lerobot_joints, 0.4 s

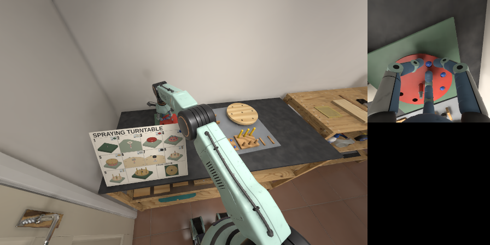R joints -20 61 39 -3 64 68, 667 250 72, 13 4 -99, 67 -74 6, 24, tips 0 -21 147, 17 10 146, -17 10 146. Torso joints 274. Base. Camera 51 199 692, 66 -10 -74, -14 -99 0
{"j1.pos": -20.2, "j2.pos": 61.0, "j3.pos": 39.3, "j4.pos": -3.3, "j5.pos": 64.4, "j6.pos": 68.4, "grip.pos": 17, "thumb_x.pos": 0.0, "thumb_y.pos": -20.6, "thumb_z.pos": 146.7, "index_x.pos": 17.2, "index_y.pos": 9.9, "index_z.pos": 146.2, "middle_x.pos": -17.4, "middle_y.pos": 10.0, "middle_z.pos": 146.1, "t1.pos": 273.6, "forward.pos": 0.0, "left.pos": 0.0, "turn_left.pos": 0.0}

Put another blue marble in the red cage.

{"j1.pos": -19.5, "j2.pos": 54.0, "j3.pos": 45.1, "j4.pos": -3.1, "j5.pos": 65.7, "j6.pos": 68.9, "grip.pos": 17, "thumb_x.pos": 0.0, "thumb_y.pos": -20.5, "thumb_z.pos": 146.7, "index_x.pos": 16.8, "index_y.pos": 9.8, "index_z.pos": 146.1, "middle_x.pos": -17.6, "middle_y.pos": 10.0, "middle_z.pos": 146.1, "t1.pos": 273.6, "forward.pos": 0.0, "left.pos": 0.0, "turn_left.pos": 0.0}
